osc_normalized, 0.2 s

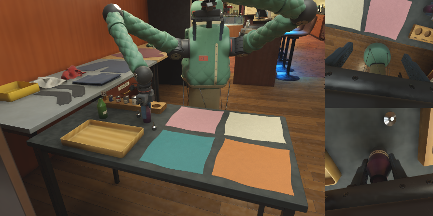R 751 -385 43, 0 0 -100, -96 29 0, 44. L 678 -79 403, 0 0 -100, -29 -96 0, 110. Base. Camera 1753 -198 525, -91 -9 -41, -8 100 -5

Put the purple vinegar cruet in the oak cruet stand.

[0.000, -0.001, 0.077, 0.000, 0.000, 0.000, 0.32, 0.000, 0.000, 0.000, 0.000, 0.000, 0.000, -1.00, 0.000, 0.000, 0.000]
